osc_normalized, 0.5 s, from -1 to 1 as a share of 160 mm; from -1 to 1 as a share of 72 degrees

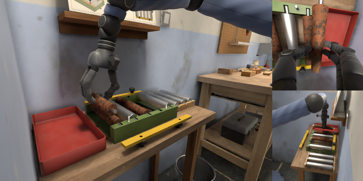R 773 127 124, 7 20 -98, 33 92 21, 33, tips 0 -29 176, 15 27 177, -15 27 178. Base. Camera 391 475 298, 51 -82 -27, -84 -54 2

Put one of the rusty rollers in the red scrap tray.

[0.318, 0.703, -0.033, 0.052, -0.041, -0.005, 0.77, 0.000, 0.000, 0.000, 0.000, 0.000, 0.000, 0.000, 0.000, 0.000, 0.000, 0.000, 0.000]
